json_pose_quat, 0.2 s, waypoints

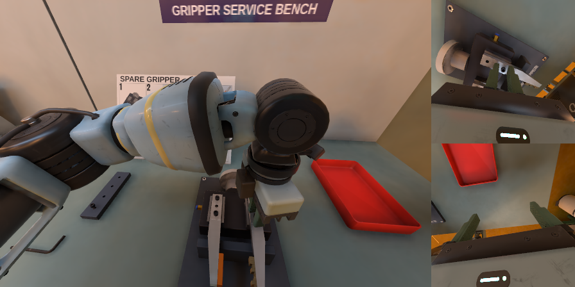R 342 -458 187, 0 0 -100, 0 -100 0, 110. L 388 -80 91, 0 0 -100, -99 -14 0, 19. Base. Head 0 35. Camera 225 0 373, 82 0 -57, 0 -100 0
{"right": {"position": [0.342, -0.458, 0.187], "rotation": [0.000, 1.000, 0.000, 0.000], "gripper": 0.110}, "left": {"position": [0.388, -0.080, 0.091], "rotation": [0.003, 0.754, -0.657, 0.001], "gripper": 0.019}, "base": [0.000, 0.000, 0.000], "head": [0.002, 0.612]}

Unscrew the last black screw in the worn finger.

{"left": {"rotation": [0.003, 0.757, -0.654, 0.001], "gripper": 0.000}}
